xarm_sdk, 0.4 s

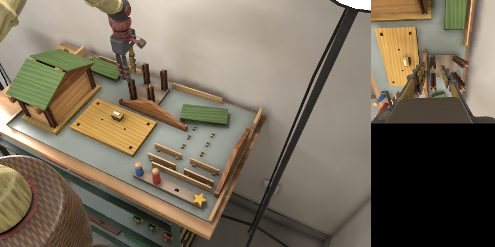R 650 243 177, 0 0 -100, 96 29 0, 42. Base. Camera 95 -572 1025, 47 43 -77, 68 -73 0
arm.set_servo_cartesian([650.0, 242.8, 176.8, 180.0, 0.3, 106.7])
arm.set_gripper_position(272)
base.move(0.0, 0.0, 0.0)

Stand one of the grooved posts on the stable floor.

arm.set_servo_cartesian([650.4, 243.2, 142.1, 179.8, 0.1, 106.7])
arm.set_gripper_position(246)
